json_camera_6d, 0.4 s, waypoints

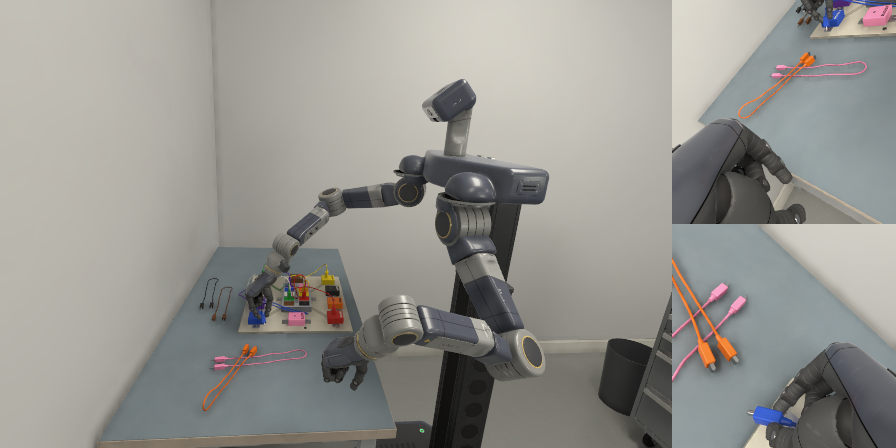R -239 293 1167, 13 97 21, -95 18 -27, 1, tips 14 35 124, 16 57 125, 7 44 66, -10 41 58, -21 40 53. L 20 328 756, 2 92 39, 87 18 -46, 11, tips 15 -29 124, 15 -66 126, 6 -44 74, -10 -40 66, -22 -39 60. Base. Camera 1485, 5 -96 -27
{"right": {"position": [-0.239, 0.293, 1.167], "rotation": [0.300, 0.166, -0.939, -0.946, 0.182, -0.270], "gripper": 0.001, "thumb": [0.014, 0.035, 0.124], "index": [0.016, 0.057, 0.125], "middle": [0.007, 0.044, 0.066], "ring": [-0.010, 0.041, 0.058], "little": [-0.021, 0.040, 0.053]}, "left": {"position": [0.020, 0.328, 0.756], "rotation": [0.496, -0.345, 0.797, 0.868, 0.180, -0.463], "gripper": 0.011, "thumb": [0.015, -0.029, 0.124], "index": [0.015, -0.066, 0.126], "middle": [0.006, -0.044, 0.074], "ring": [-0.010, -0.040, 0.066], "little": [-0.022, -0.039, 0.060]}, "base": [0.000, 0.000, 0.000]}

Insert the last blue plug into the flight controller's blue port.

{"right": {"position": [-0.238, 0.274, 1.166], "rotation": [0.341, 0.242, -0.909, -0.939, 0.047, -0.340], "gripper": 0.000, "thumb": [0.017, 0.049, 0.120], "index": [0.018, 0.043, 0.120], "middle": [0.007, 0.044, 0.063], "ring": [-0.011, 0.042, 0.057], "little": [-0.021, 0.041, 0.052]}, "left": {"position": [0.020, 0.328, 0.756], "rotation": [0.497, -0.344, 0.797, 0.868, 0.180, -0.463], "gripper": 0.011, "thumb": [0.015, -0.029, 0.124], "index": [0.015, -0.066, 0.125], "middle": [0.006, -0.043, 0.073], "ring": [-0.010, -0.041, 0.066], "little": [-0.021, -0.039, 0.060]}, "base": [0.000, 0.000, 0.000]}
